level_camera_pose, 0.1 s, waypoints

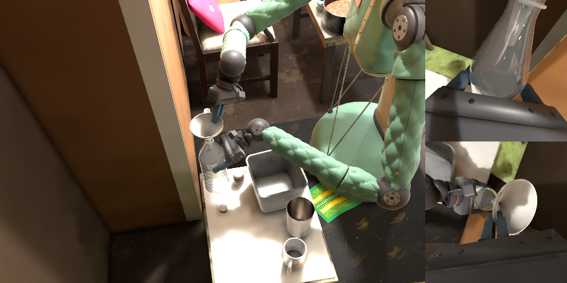R -98 1069 971, -34 87 -37, -62 -50 -61, 6. L -132 1253 935, -87 40 -28, -31 0 95, 91. Camera 1866, -8 77 63, 99 10 0
R476767493466587463438450439006 L467813484413540472469500595091

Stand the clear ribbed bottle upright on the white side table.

R476767493467587463438450439006 L467813484413541471469500595089
